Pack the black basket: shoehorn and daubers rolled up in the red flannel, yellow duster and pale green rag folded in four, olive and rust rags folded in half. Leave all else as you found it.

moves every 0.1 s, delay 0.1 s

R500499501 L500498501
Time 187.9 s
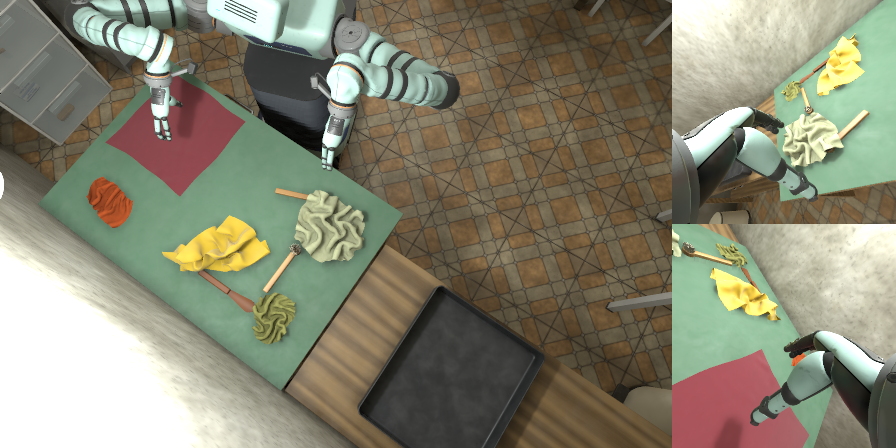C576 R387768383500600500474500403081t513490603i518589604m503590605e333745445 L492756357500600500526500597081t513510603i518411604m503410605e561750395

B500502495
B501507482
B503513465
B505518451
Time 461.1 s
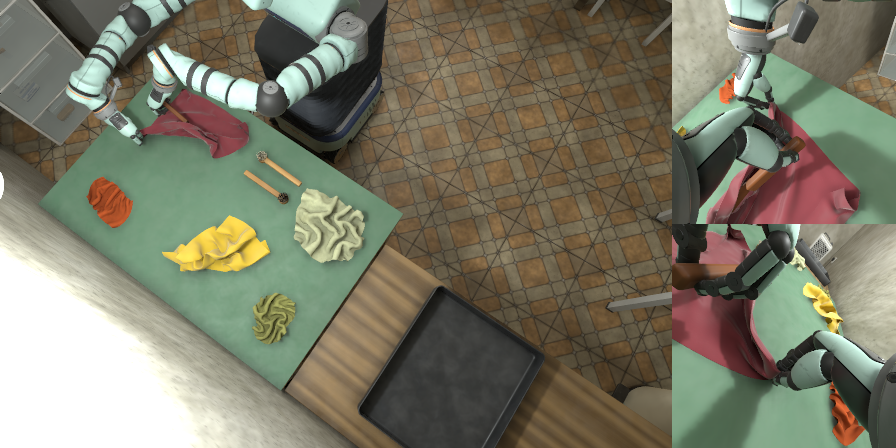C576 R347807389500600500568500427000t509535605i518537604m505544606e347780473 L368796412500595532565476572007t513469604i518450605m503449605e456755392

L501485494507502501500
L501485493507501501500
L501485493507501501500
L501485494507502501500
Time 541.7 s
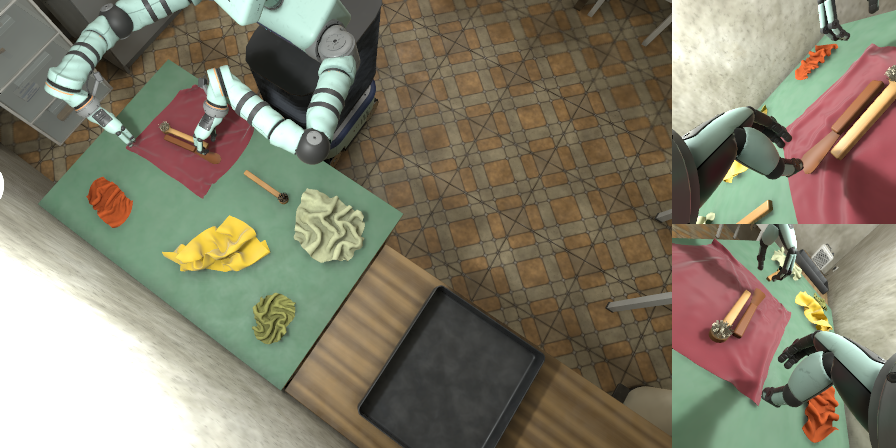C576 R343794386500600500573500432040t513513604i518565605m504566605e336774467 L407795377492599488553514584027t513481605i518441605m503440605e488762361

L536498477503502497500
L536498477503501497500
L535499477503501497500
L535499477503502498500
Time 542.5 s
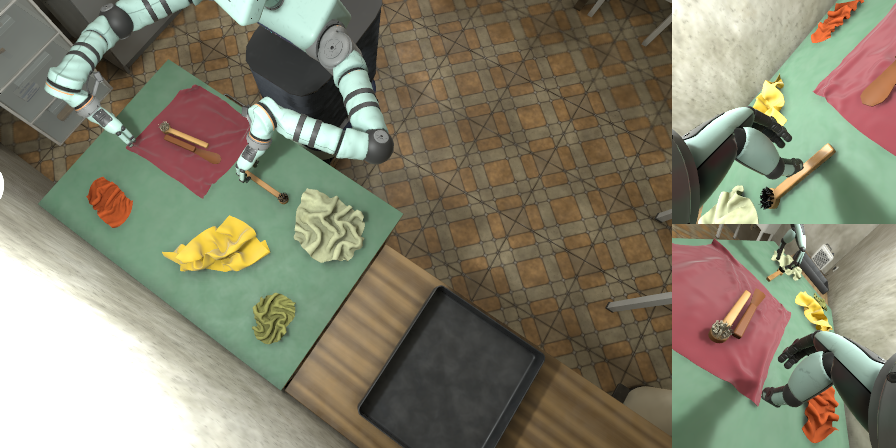C576 R343794386500600500573500432040t513513604i518565605m504566605e336774467 L438795356498600498558503582027t513481605i518441605m503440605e527764366

L520511488
L515515491500500499500
L510516494
L506512496
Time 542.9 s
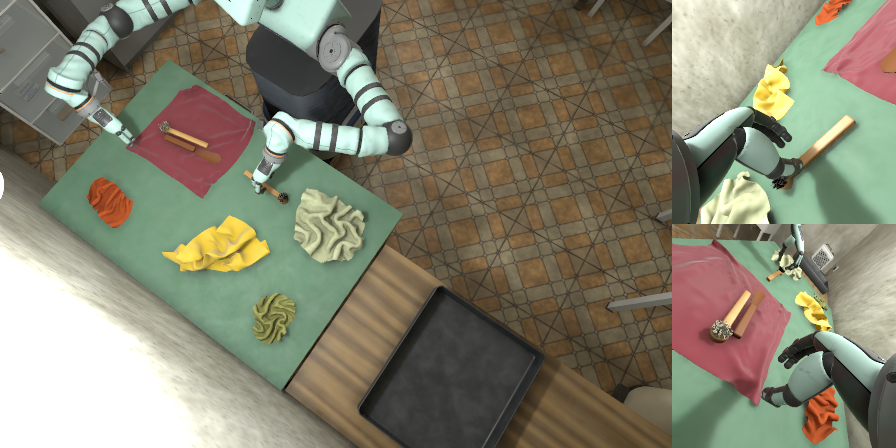C576 R343794386500600500573500432040t513513604i518565605m504566605e336774467 L446800351500600500559500581027t513481605i518441605m503440605e535764370

L503505499
hold
hold
hold
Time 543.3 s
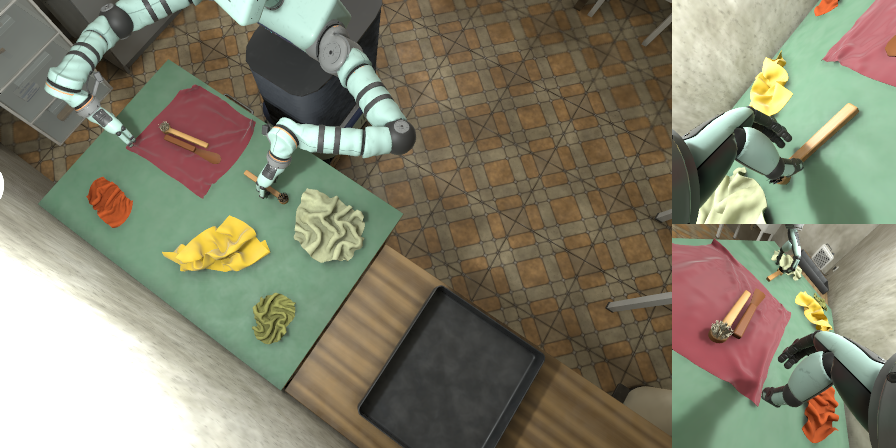C576 R343794386500600500573500432040t513513604i518565605m504566605e336774467 L447803350500600500558500581027t513481605i518441605m503440605e536764370

hold
hold
L499499501
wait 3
L493500507
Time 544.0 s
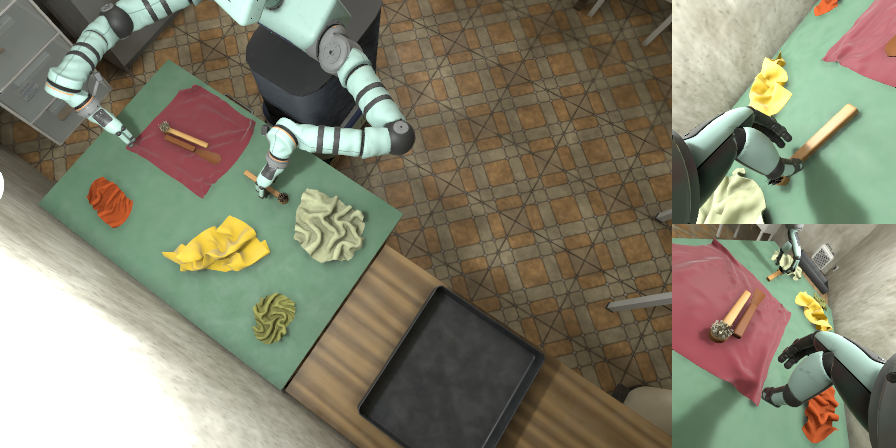C576 R343794386500600500573500432040t513513604i518565605m504566605e336774467 L446803350500600500558500581027t513481605i518441605m503440605e535765370

L485503513
L484506513
L488509510
L493510506
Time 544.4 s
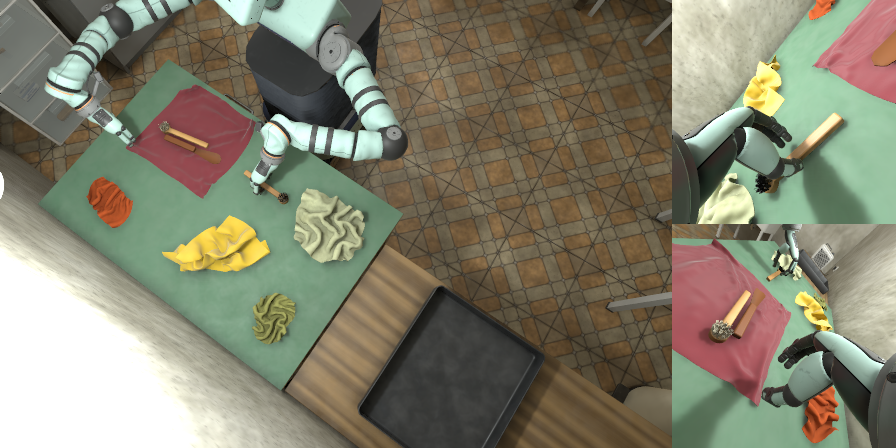C576 R343794386500600500573500432040t513513604i518565605m504566605e336774467 L441806354500600500558500581027t513481605i518441605m503440605e529769366

R501498501 L498509503
L500505502
hold
hold
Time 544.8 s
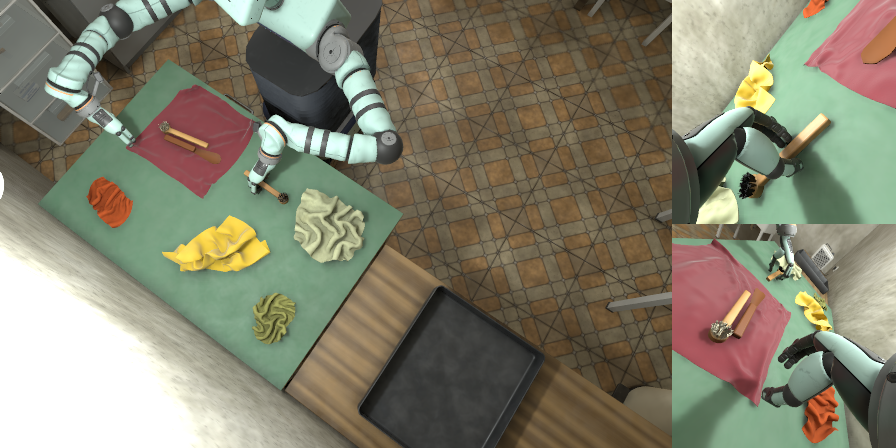C576 R343794386500600500573500432040t513513604i518565605m504566605e337774467 L439810355500600500558500581027t513481605i518441605m503440605e528770366

hold
Lt500494500i500504500m500505500
hold
Lt500494500i500504500m500505500
Lt500495500i500504500m500505500
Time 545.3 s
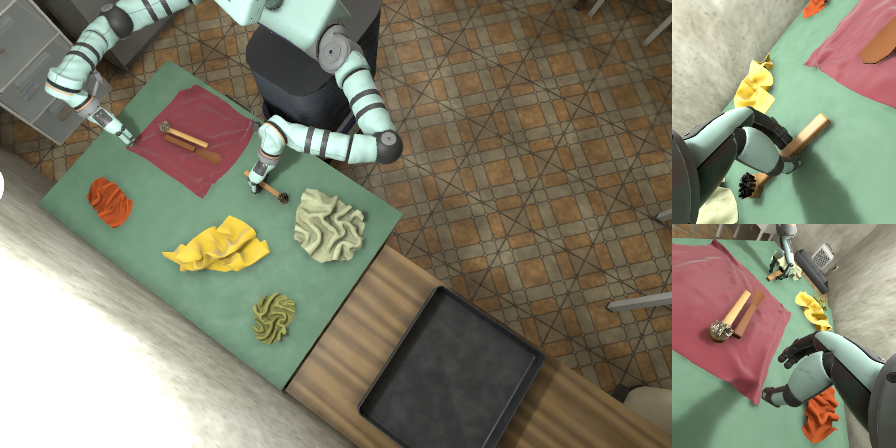C576 R343794386500600500573500432040t513513604i518565605m504566605e337774467 L440810355500600500559500581018t513475605i518445605m503445605e528770366

Lt500495500i500504500m500505500
Lt500495500i500504500m500505500
Lt500499499i500501500m500501499
Lt501491497i500504499m500503498
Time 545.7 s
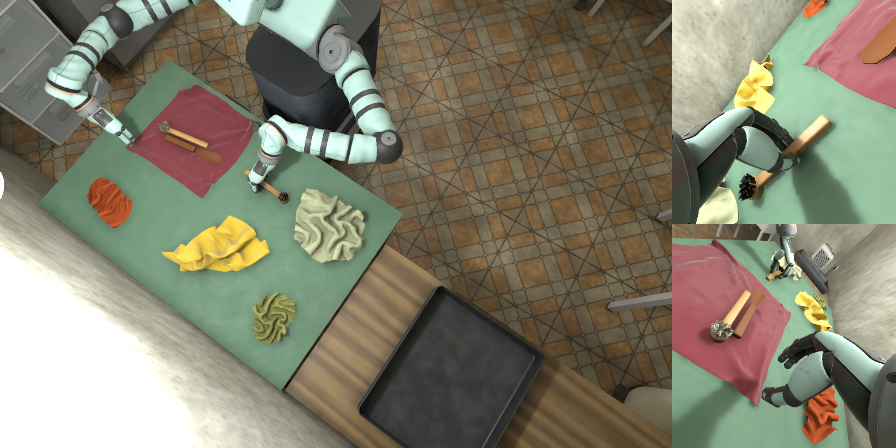C576 R343794386500600500573500432040t513513604i518565605m504566605e337774467 L440809355500600500559500581013t513474605i518448605m503448606e528770366

Lt501483494i499508497m501505497
Lt502478492i499512495m501507497
Lt502480492
Lm500508497
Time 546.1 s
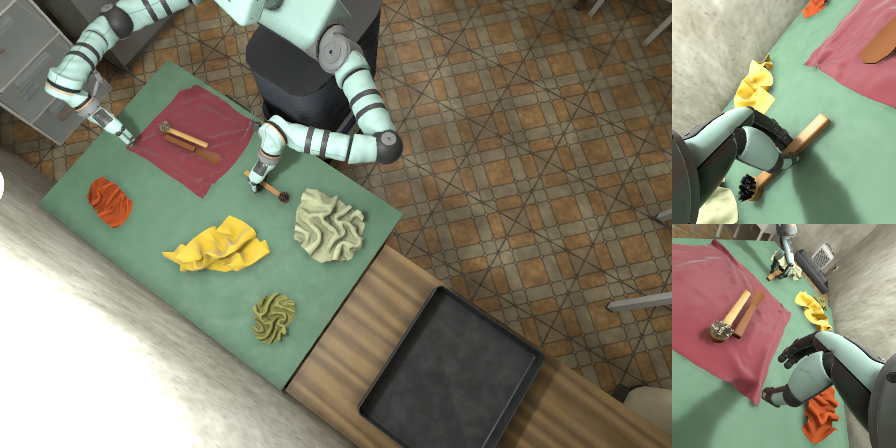C576 R343794386500600500573500432040t513513604i518565605m504566605e337774467 L440810355500600500558500581011t513471604i517448605m504448605e528770366

hold
Li500512496
hold
hold
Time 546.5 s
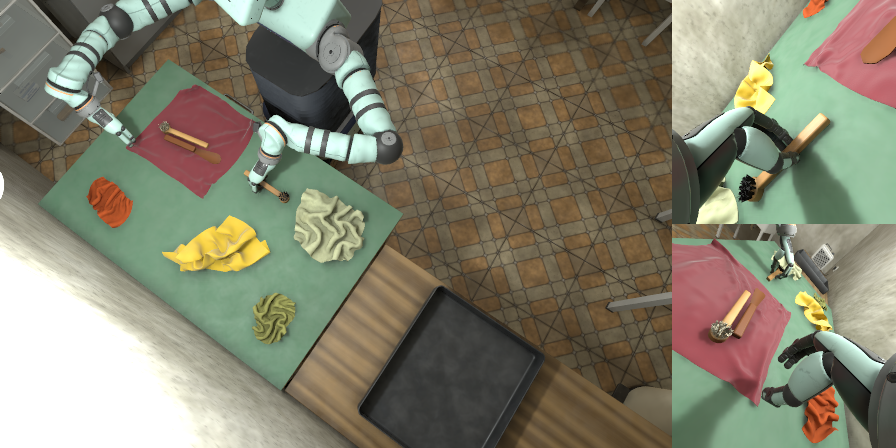C576 R343794386500600500573500432040t513513604i518565605m504566605e337774467 L440810355500600500558500581011t513471604i518448605m503448605e528770366

hold
hold
L499487502
L496476503500499500500
L488472506
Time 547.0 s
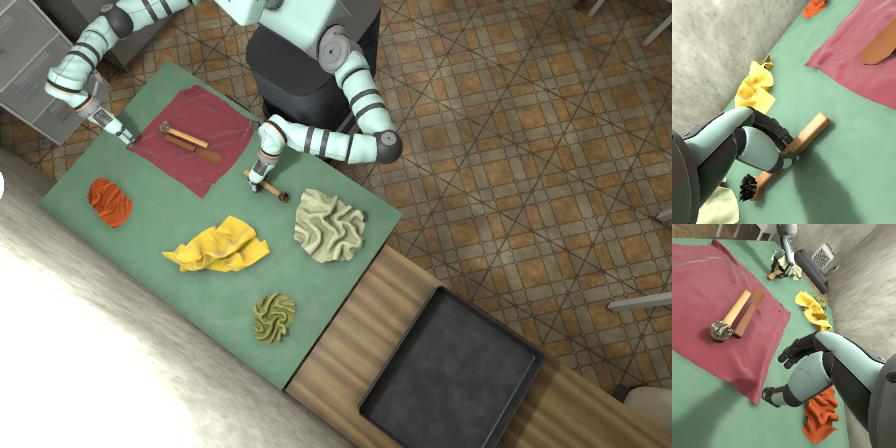C576 R343794386500600500573500432040t513513604i518565605m504566605e337774467 L439806355500600500558500581011t513471604i518448605m503448605e527768366

L480474511500498500500
L471483517500498500500
L464493521500498500500
L461497522500498500500
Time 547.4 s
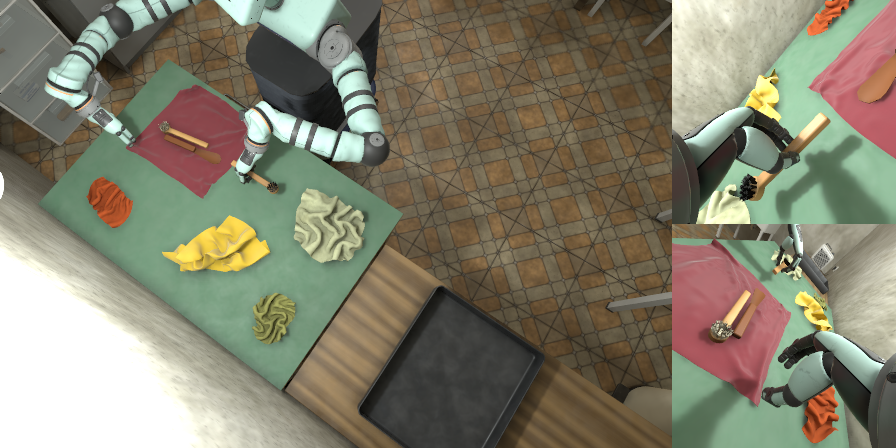C576 R343794386500600500573500432040t513513604i518565605m504566605e337774467 L429798361500600500556499583011t513471604i518448605m503448605e511767361

L461498523499498501500
L461498523499498501500
L462498523500498501500
L462498523500498501500
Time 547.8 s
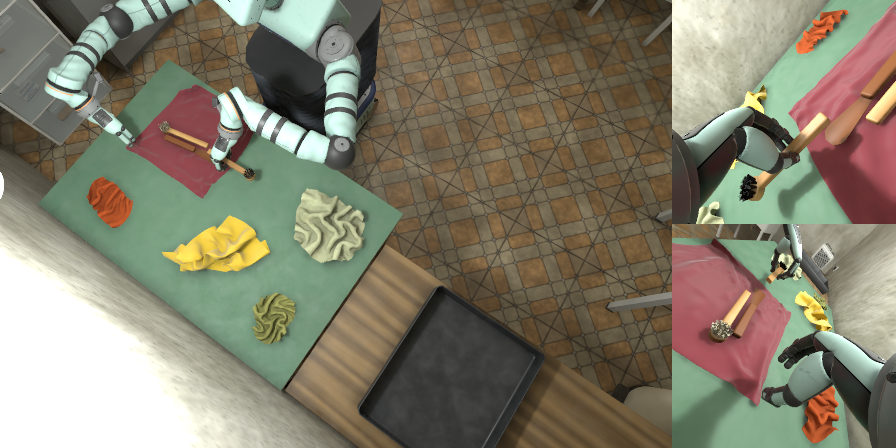C576 R343794386500600500573500432040t513513604i518565605m504566605e337774467 L411798370500600500553500585011t513471604i518448605m503448605e489764361

L463498523500498500500
L465498521
L468499519500499501500e463504512
L472502517e468508512
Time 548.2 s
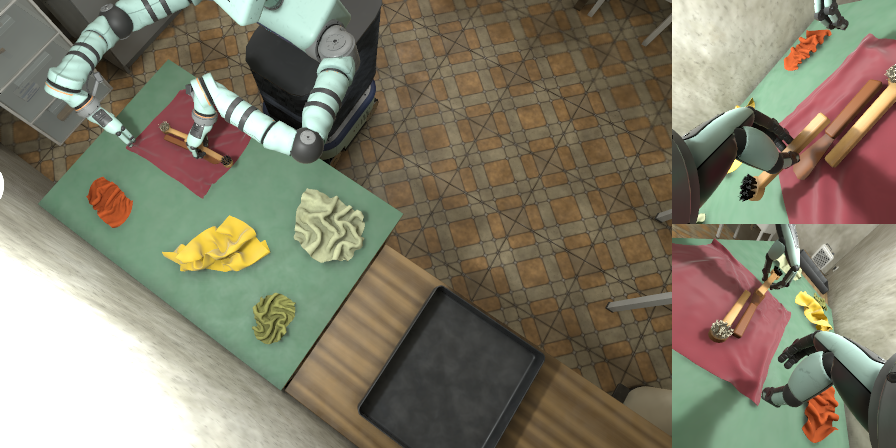C576 R343794386500600500573500432040t513513604i518565605m504566605e336774467 L395798379501600500551499586010t513471604i518448605m503448605e471762366

L477507514500499501500
L485511510500499501500
L491514506
L495513504
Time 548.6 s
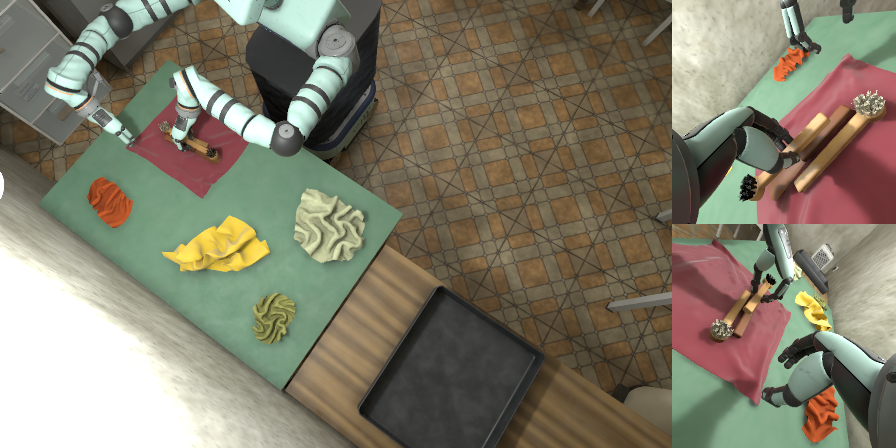C576 R343794386500600500573500432040t513513604i518565605m504566605e337774467 L385802385501600500549500587010t513471604i518448605m503448605e462765370

L498509503t501482493i499513495
L500504502
hold
hold
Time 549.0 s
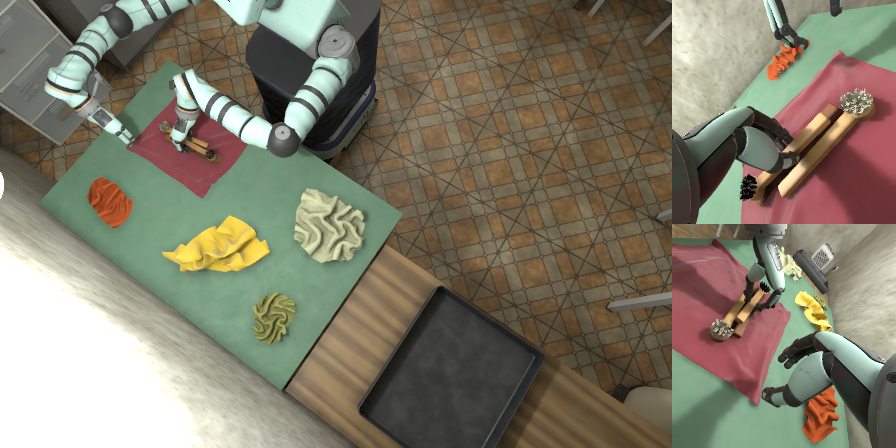C576 R343794386500600500573500432040t513513604i518565605m504566605e337774467 L384806386500600500549500587011t513471604i519448605m503448605e461767370

hold
hold
hold
L502498500
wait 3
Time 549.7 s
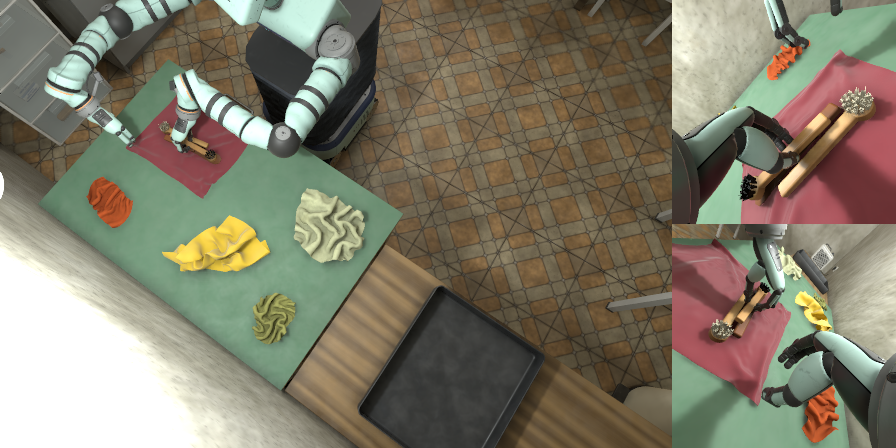C576 R343794386500600500573500432040t513513604i518565605m504566605e337774467 L384806385500600500549500587011t513471604i519448605m503448605e462767370

Lt500491497i499507498m500504498
L501499501t500501500i500501500m500501500
Li500499500m500499500
Lt500501500i500498500m500498500
Lt500501500i500497500m500497500
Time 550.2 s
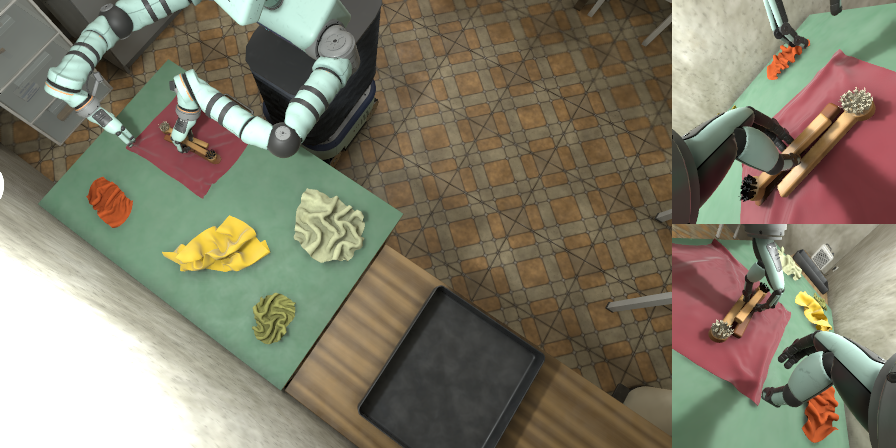C576 R343794386500600500573500432040t513513604i518565605m504566605e337774467 L384806385500600500549500587014t513474605i518447605m503447606e461767370

Lt500502500i500497500m500497500
Lt500509500i500492500m500492500
Lt500514500i500487500m500488500
Lt500518500i500483500m500484500
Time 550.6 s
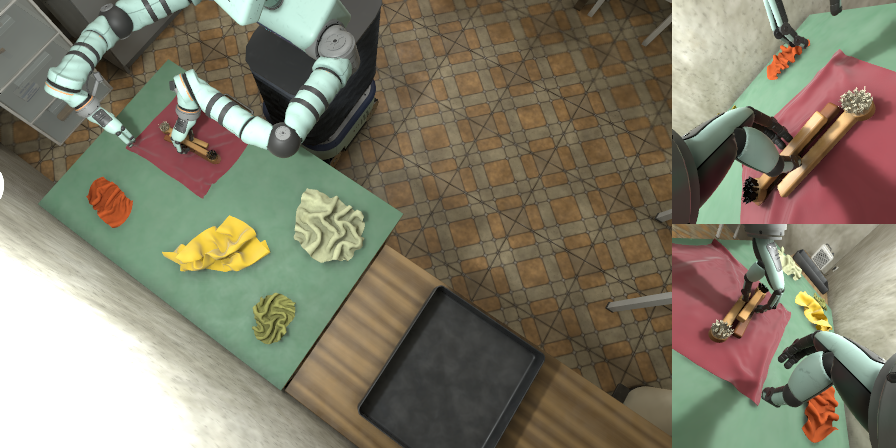C576 R343794386500600500573500432040t513513604i518565605m504566605e337774467 L384806385500600500549500587030t513481605i518439605m503439606e461767370

Lt500514500i499488500m500488500
hold
hold
hold
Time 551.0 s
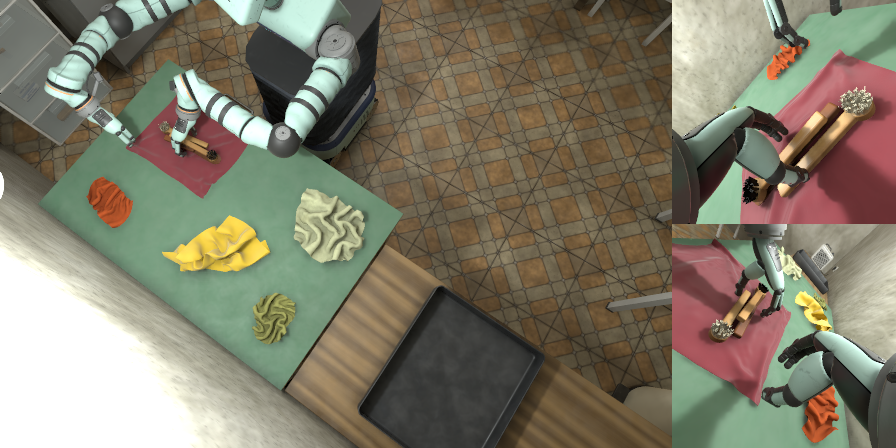C576 R343794386500600500573500432040t513513604i518565605m504566605e337774467 L384806385500600500549500587055t513495605i518427605m503427606e461767370

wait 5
L501497502
L500497504
L500498504
L500499504
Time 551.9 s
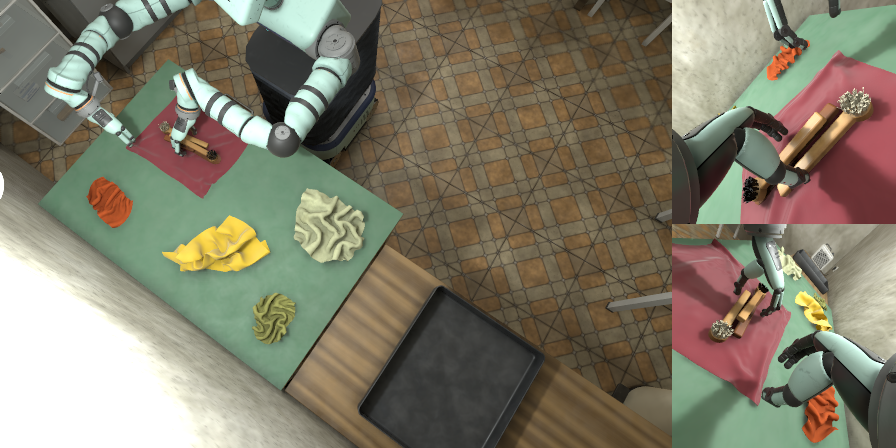C576 R343794386500600500573500432040t513513604i518565605m504566605e337774467 L383806386500600500550500587055t513495605i518427605m503427606e461767370

L500502504
L501504502
L502505501
L501505501
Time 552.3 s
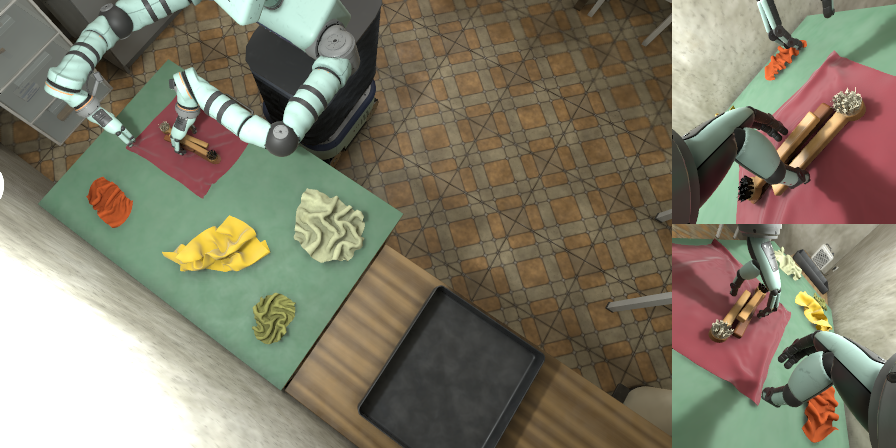C576 R343794386500600500573500432040t513513604i518565605m504566605e337774467 L383808387500600500550500587055t513495605i518427605m503427606e460768371

L501503500
hold
hold
hold
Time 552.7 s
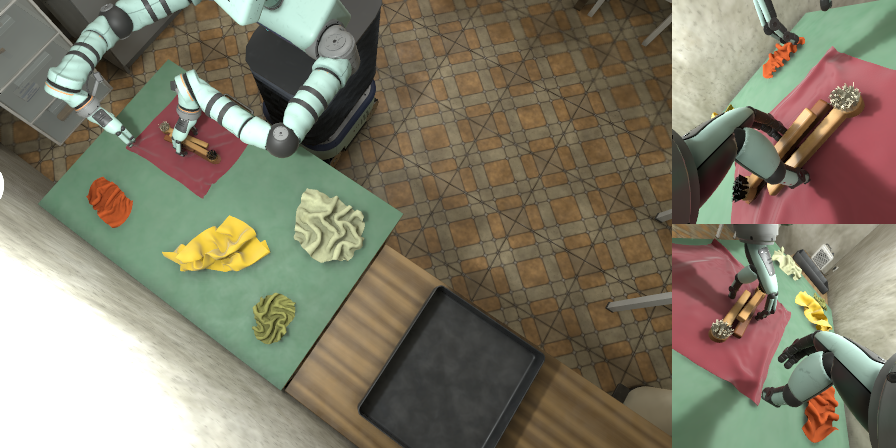C576 R343794386500600500573500432040t513513604i518565605m504566605e337774467 L383809387500600500550500587055t513495605i518427605m503427606e460769371

Lt500494500i500505500m500506500
Lt500489500i500511500m500511500
Lt500488500i500512500m500512500
Lt500499500i500501500m500501500
Lt500495499i500503499m500502499
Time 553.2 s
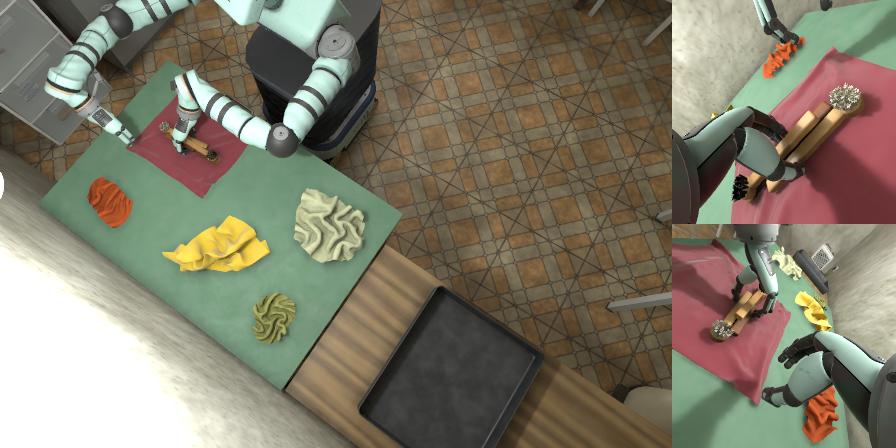C576 R343794386500600500573500432040t513513604i518565605m504566605e337774467 L383809387500600500549500587035t513485605i518437605m503437606e460769371

Lt500492499i500505499m500503499
hold
Lt500493499
L501499501t501493499i500505500m500504500
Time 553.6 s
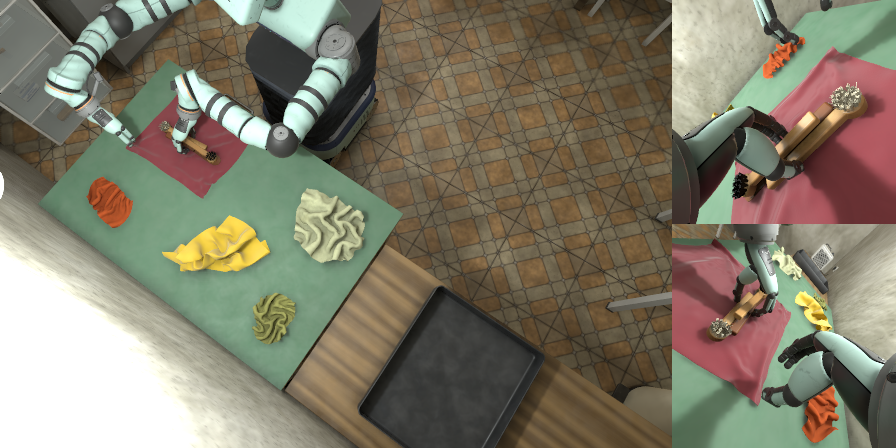C576 R343794386500600500573500432040t513513604i518565605m504566605e337774467 L383809387500600500550500587032t513483604i518438605m503438605e460769371

hold
hold
Li500505499
Lt500492499
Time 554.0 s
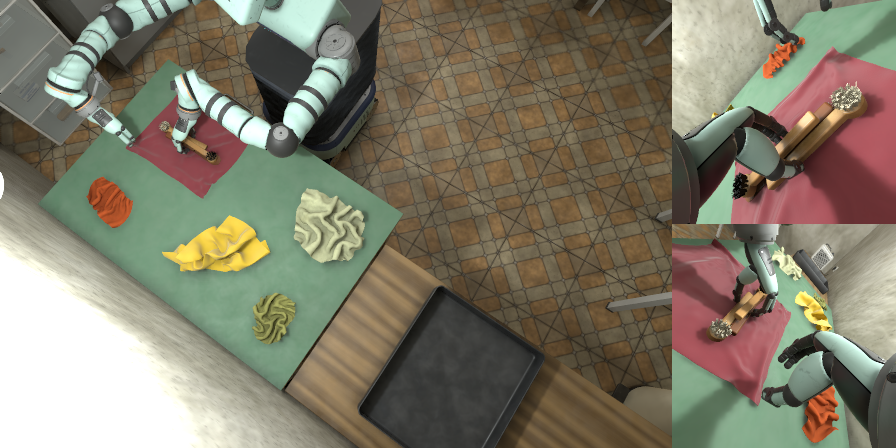C576 R343794386500600500573500432040t513513604i518565605m504566605e337774467 L383809387500600500549500587031t513483604i518439605m503439606e460769371

hold
hold
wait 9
Lt501494499i500503499m500503499
Lt500498500i500501500m500501500
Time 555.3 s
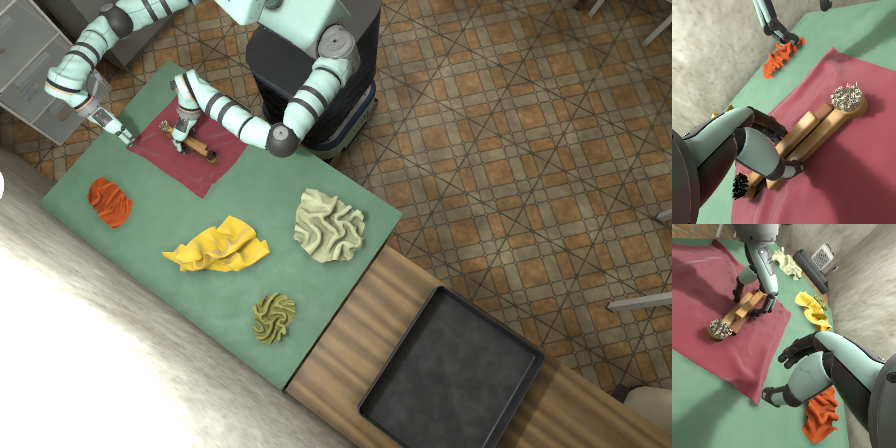C576 R343794386500600500573500432040t513513604i518565605m504566605e337774467 L383809387500600500549500587031t513483605i518439605m503439606e460769371

Lt500501500i500499500m500499500
Lt500501500i500499500
Lt500502500i500498500m500498500
Lt500502500i500497500m500497500
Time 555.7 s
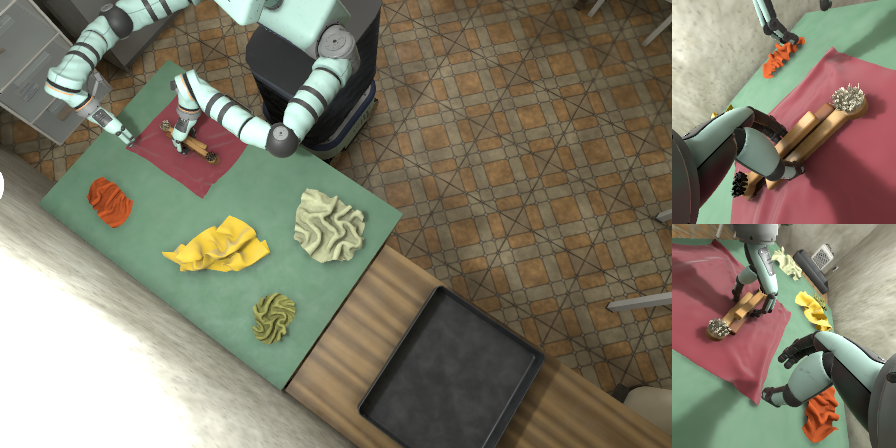C576 R343794386500600500573500432040t513513604i518565605m504566605e337774467 L383809387500600500550500587035t513485605i518437605m503437606e460769371

Lt500504500i500496500m500496500
Lt500503500m500496500
hold
Lm500499500
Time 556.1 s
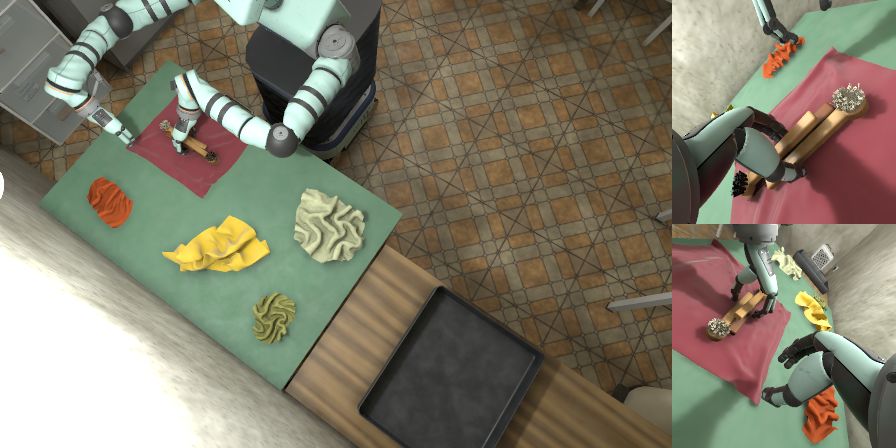C576 R343794386500600500573500432040t513513604i518565605m504566605e337774467 L383809387500600500549500587043t513488605i518434605m503433606e460769371

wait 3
L502495501
L502492501
R501499500500499500500 L501484500500502500500
R501500499500498500500 L501476499500504500500
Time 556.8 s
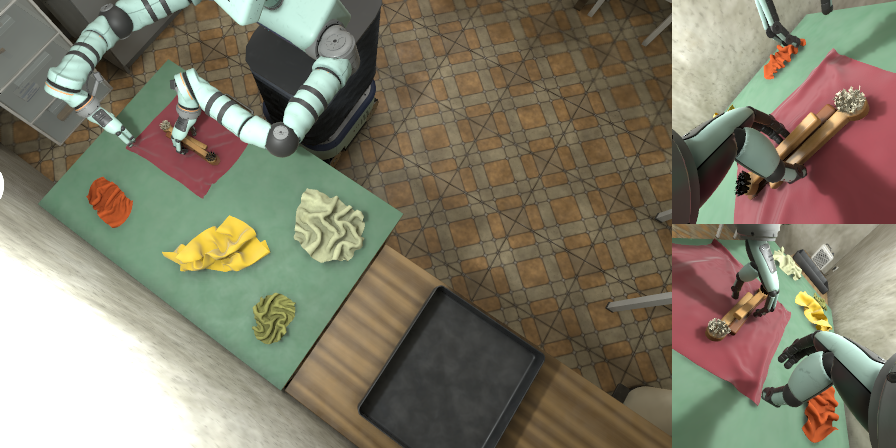C576 R342794386500600500573500432040t513513604i518565605m504566605e337774467 L383806387500600500551500586043t513488605i518434605m503433606e460767371

R502502499499497500500 L503470496500506500500
R502503498499496500500 L504469494500509500500
R502502499500497500500 L504477492500512500500e511507494
R502501500 L504488490500515501500
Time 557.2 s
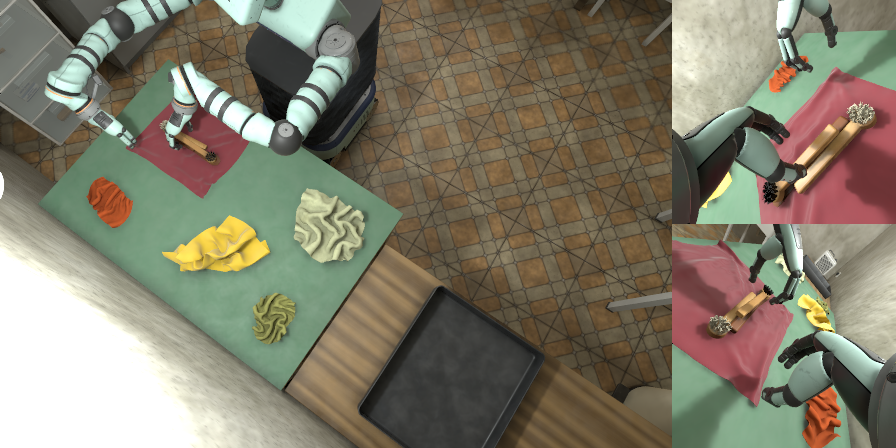C576 R343796385501600499577499436040t513513604i518565605m504566605e338775465 L384795385500600500562500579043t513488605i518434605m503433606e464764369

R501500500500499501500 L504494489500516501500
R501500500500498501500 L504497488500517500500
R501500500 L504498487500517500500
R502500500500499500500 L505498486500516500500
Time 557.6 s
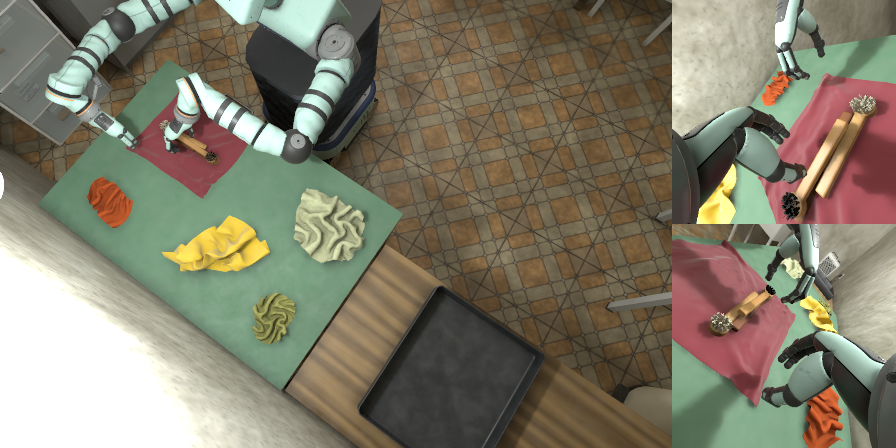C576 R343797384500600500578500437040t513513604i518565605m504566605e338775465 L385793379500600500580500560043t513488605i518434605m503433606e470771366

R502500500 L505498486500516500500
R501500500500499500500 L505499486500517501500
L504499486500517501500
R502500500500499500500 L504499486499516500500
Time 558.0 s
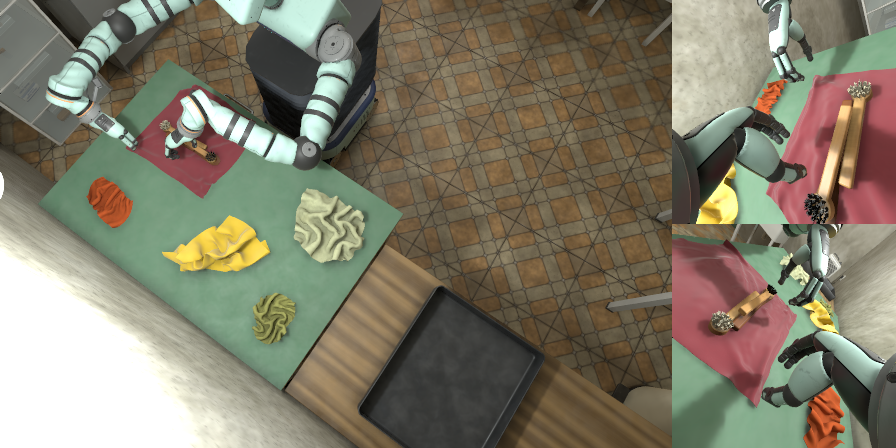C576 R343798384500600500579500438040t513513604i518565605m504566605e339775464 L387793373499600500592500538043t513488605i518434605m503433606e476777364

R502500500500498500500 L505499487499516500500
R501500501 L505498487500517500500
R501500501500499500500 L504498486500517500500
R501500500500499500500 L504499486500516500500
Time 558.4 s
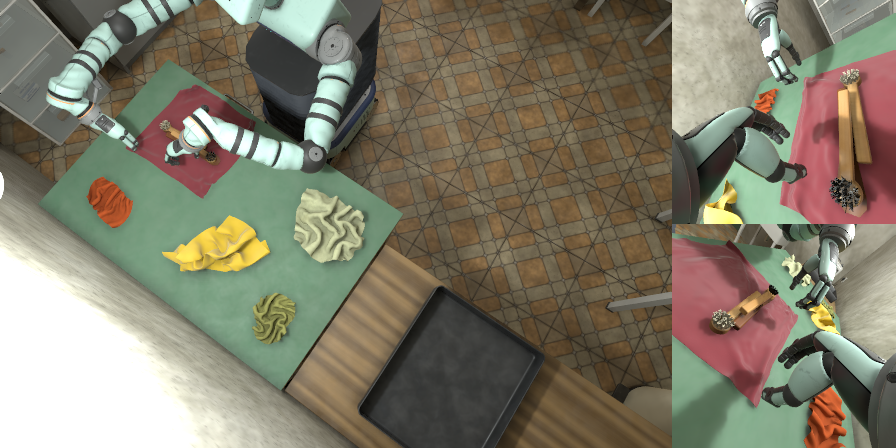C576 R343798384500600500580500440040t513513604i518565605m504566605e339775463 L389793366500600500599500513043t513488605i518434605m503433606e478780363

R502500500500499500500 L504499487500516500500
R502500501500499500500 L504499487500517500500
R501501501500499500500 L504500488500517500500
R501501500500499500500 L504501488500516500500
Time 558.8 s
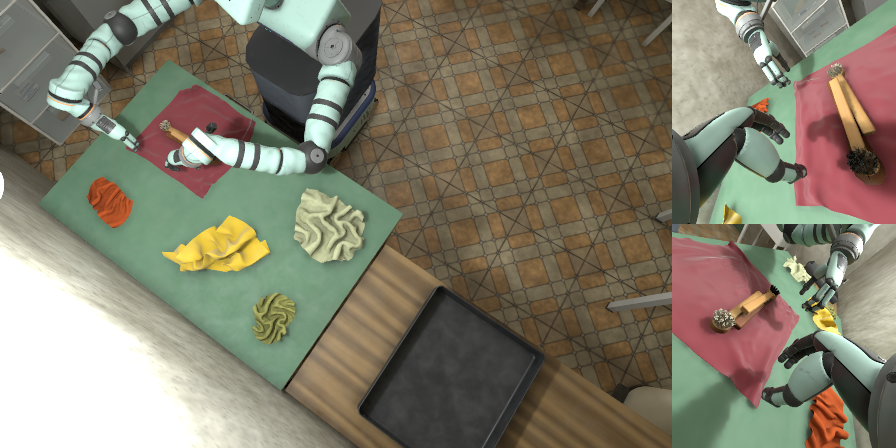C576 R343799383500600500581500441040t513513604i518565605m504566605e339776463 L390794360500600501599500488043t513488605i518434605m503433606e478781364

R501502500500498500500 L504504488499516500500
R501503500 L503507488499516500500
R502505500500499500500 L503511488500516500500
R502507500500498500500 L503515489500516500500
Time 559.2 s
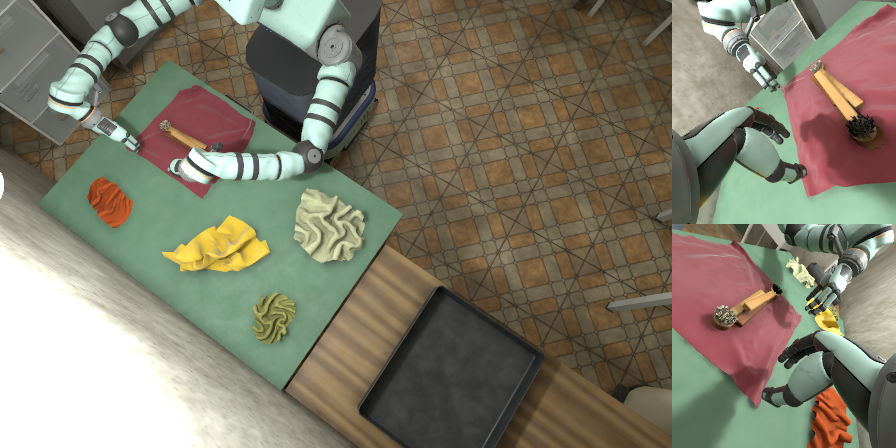C576 R343801383500600500582500443040t513513604i518565605m504566605e340777462 L391798354500600501593500464043t513488605i518434605m503433606e475783365

R501507500 L503516491499516500500
R501506501499498501500 L503515492499514500500
L502508496500508500500
R501499501500500500500 L501501499500503500500
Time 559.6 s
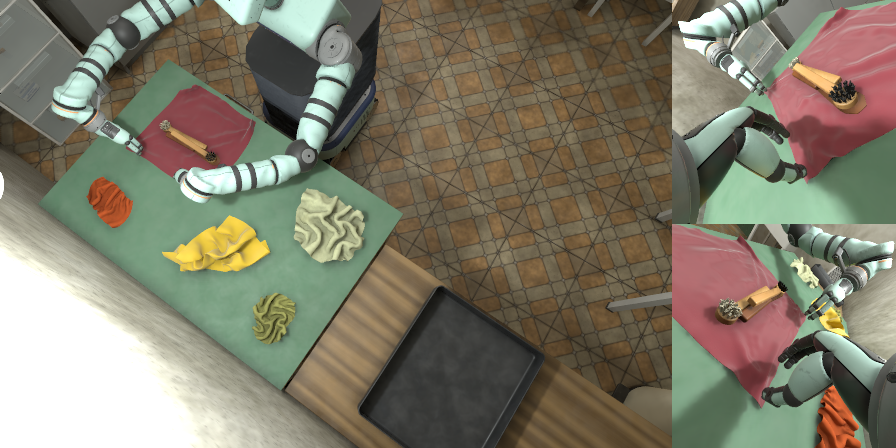C576 R343805383500600499584500446040t513513604i518565605m504566605e340778462 L392804351500600501584500446043t513488605i518434605m503433606e471784367

L501498501
hold
hold
Le500495498
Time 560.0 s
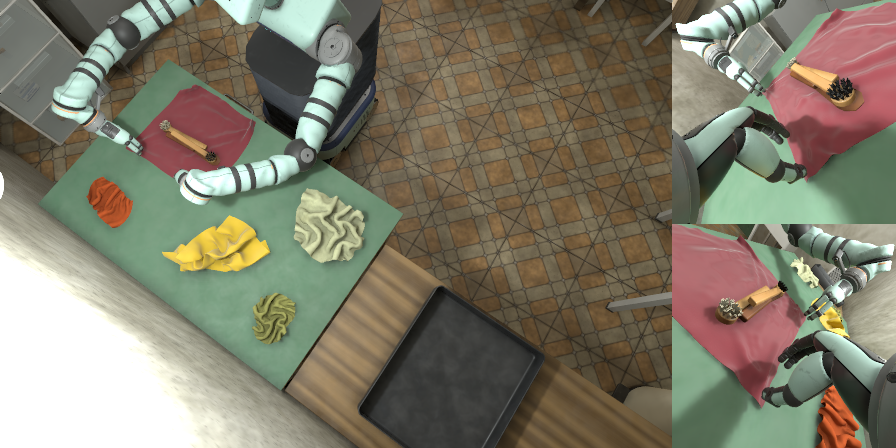C576 R343805383500600500584500445040t513513604i518565605m504566605e341778461 L392804350500600500584500445043t513488605i518434605m503433606e471784367

Le504486496
Le506481495
Le505479496
Le503480498
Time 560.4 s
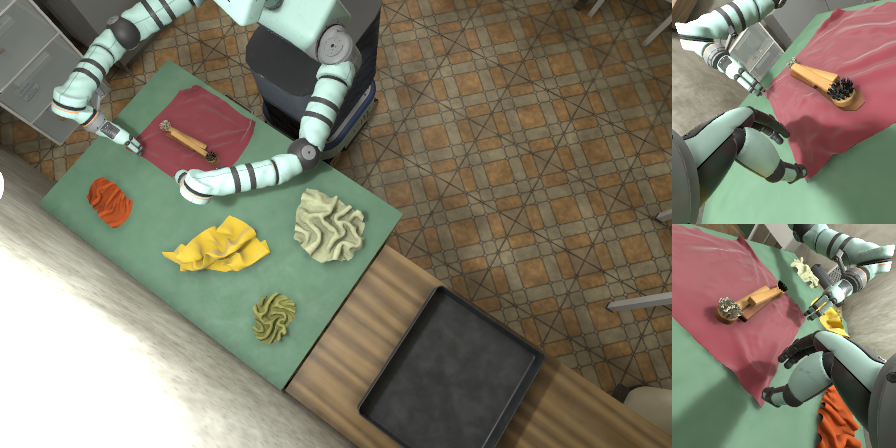C576 R343805383500600500584500445040t513513604i518565605m504566605e340779461 L392804351500600500584500445043t513488605i518434605m503433606e475777364

Le502479499
Le500484500
hold
hold
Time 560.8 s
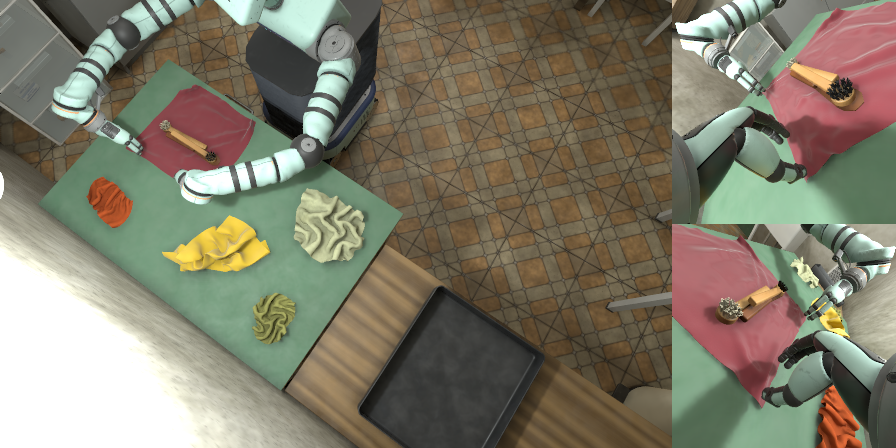C576 R343805383500600500584500445040t513513604i518565605m504566605e340778461 L392804350500600500584500445043t513488605i518434605m503433606e477769363

hold
R502503501500499500500 L501503501t500499499i500501500m501502499
R502508501 L500508501
R502509501500498500500 L500510501499501500500t500499500
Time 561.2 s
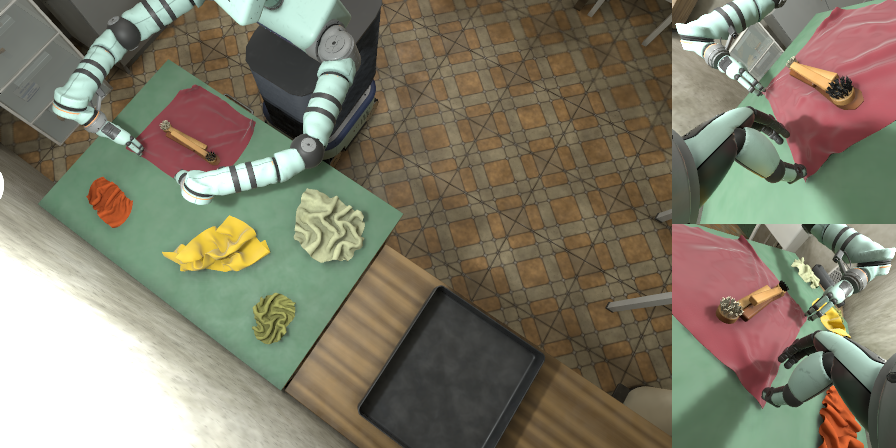C576 R343807382500600500584500446040t513513604i518565605m504566605e341780461 L392806350500600500584500445041t513488604i518434605m504434605e477771363

R502508501 L500510501
R503507501500499500500 L500508501
R503505501500499500500 L500505501
R502502501 L501502501
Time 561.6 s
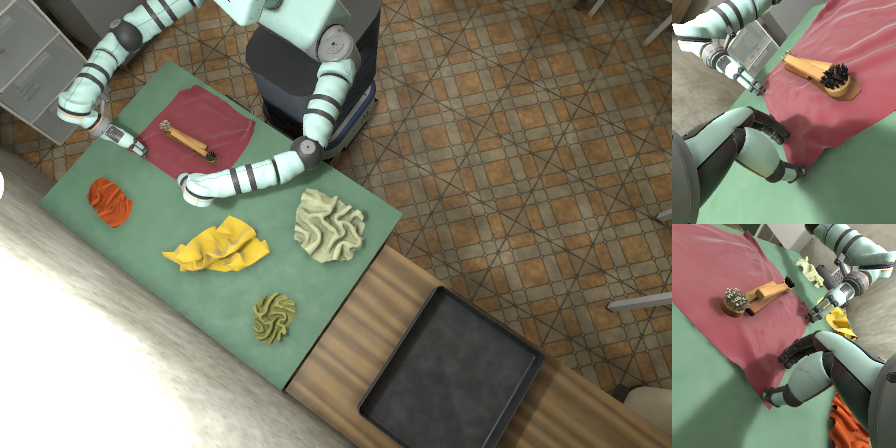C576 R344810382500600500585500448040t513512604i518565605m504565605e341781461 L391810350500600500583500445040t513488605i518435605m504435605e476773364

R501501501
Rt500501500 L501501501
hold
Rt500503500i500498500m500498500 Lt501497500i500502500m500502500
R502501500t500505500i500495500m500496500 L500501501500501500500t501495500i500505500m500504500
R503501499 L499501502
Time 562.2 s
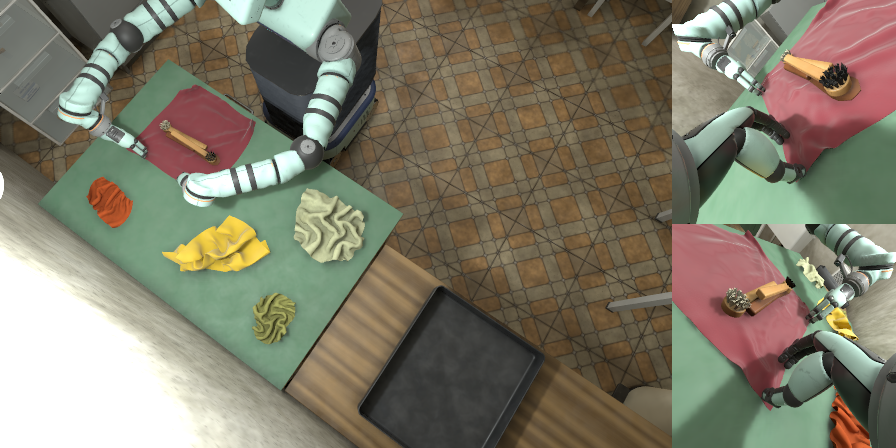C576 R344810382500600500585500448040t512512604i518565605m504564605e341781460 L391810350500600499583500445040t512488605i518435605m504436605e476773364

R503501499t500505500i500496500m500496500 L498501503m500504500
R503501499t500505500i500496500m500496500 L498501503t500495500i500504500m500504500
R503501499i500496500m500496500 L498501502i500504501m500504501
R504501499t500505500i500496500m500496500 L497501502t500495500i500504501m500504501
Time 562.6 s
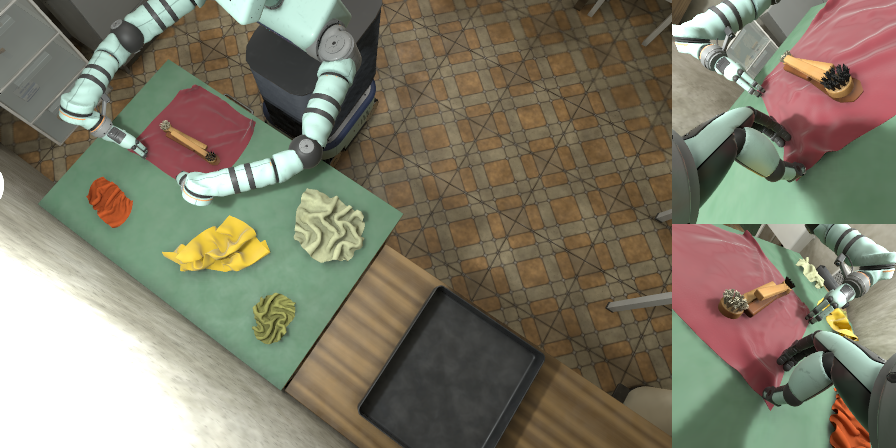C576 R345810382500600500585500448032t512514605i518559605m504559605e342781460 L390810351500600499583500444032t512486605i517441605m504441605e475773364

R504501499t500506500i500496500m500496500 L497501503t500494500i500505500m500504500
R504501499i500496500m500496500 L498501503t500494500i500506500m499505500
R504501499t501507499i500496500m500496500 L498501502t500494500i500506500m499505500
R504501499t501502499i500496500m500496500 L498501502t501493500i500505500m500505500
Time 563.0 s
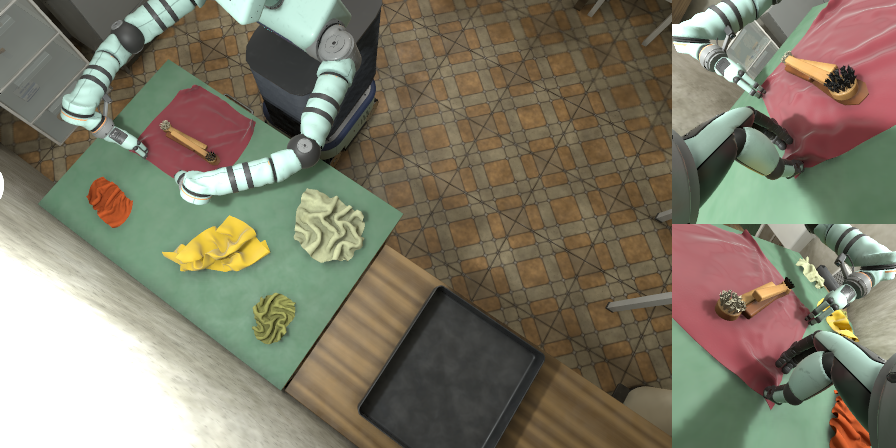C576 R347810381500600500585500448026t512516605i517554605m504554605e342782459 L389810352500600499583500444022t512482605i518447606m503446605e474773364

Ri500496500m500496500 L499501502t501493500i500506500m500505500
Rt501500500i500496500m500496500 Lt500492500i500506500m500505500
Ri500496500m500496500 Lt500491499i500507500m500505500
R500501501i500496500m500496500 Lt500491499i500507499m500505500
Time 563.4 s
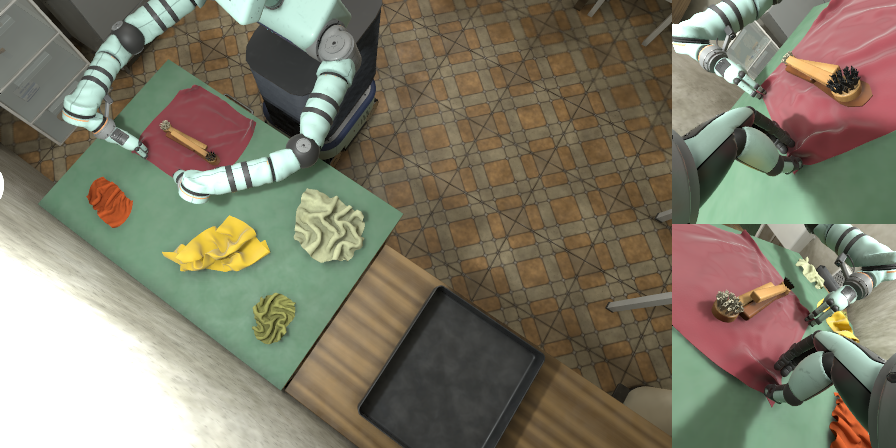C576 R348810380500600500586500448020t513517604i517550605m504550605e342782459 L388810352500600499583500444011t512476605i518453606m503452605e473773365

Ri500495500m500496500 Lt500492499i500508498m500505500
Ri500499500m500496500 Lt500494500i500507498m500505500
Rm500496500 Lt500494500m500506500
Rm500496500 Lt501496499m500502499
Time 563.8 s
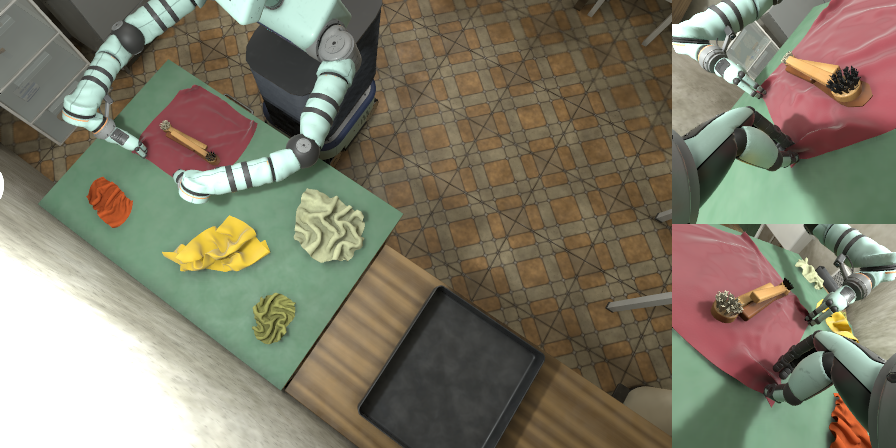C576 R348810380501600500586499448017t513517604i517548606m504545605e342782459 L388810353500600500583500444000t512470605i518459605m503457606e473773365

Rm500495500 Lt502482493i498512494m501506496
Rm500495500 Lt504469485i496520489m501510494
R500500501t500506499i500497499m500499499 L501500500t505463479i495524485m501512493
R500499501t501520495i500488495m500496497 L500499501i495524486
